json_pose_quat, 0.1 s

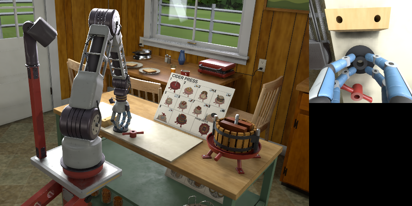R 705 198 33, 1 1 -100, 100 0 1, 22, tips 18 -19 147, 18 19 146, -18 18 146, -18 -19 146. Base. Camera -370 -894 759, 73 59 -36, 64 -77 4
{"arm": {"position": [0.705, 0.198, 0.033], "rotation": [0.001, 0.706, 0.708, 0.005], "gripper": 0.022, "thumb": [0.018, -0.019, 0.147], "index": [0.018, 0.019, 0.146], "middle": [-0.018, 0.018, 0.146], "ring": [-0.018, -0.019, 0.146]}, "base": [0.000, 0.000, 0.000]}

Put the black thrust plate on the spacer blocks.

{"arm": {"thumb": [0.018, -0.022, 0.147], "index": [0.018, 0.017, 0.146], "middle": [-0.018, 0.014, 0.146], "ring": [-0.018, -0.015, 0.146]}}
